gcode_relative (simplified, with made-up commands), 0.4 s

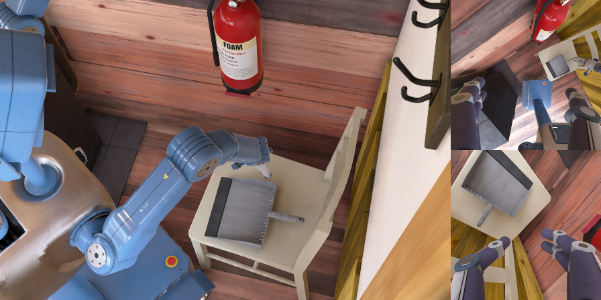R 608 -217 803, 25 23 -94, 26 92 30, 50, tips 0 -34 146, 12 32 147, -12 32 147. L 557 215 1319, 9 0 -100, -3 -100 0, 126, tips 0 75 146, 12 -74 147, -12 -74 147. Camera 112 -789 2372, 25 38 -89, 74 -67 -8

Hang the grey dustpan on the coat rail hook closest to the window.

T1 G91 G1 X11.2 Y-1.9 Z-14.6 A0.2 B-1.3 C-3.1 S49.9
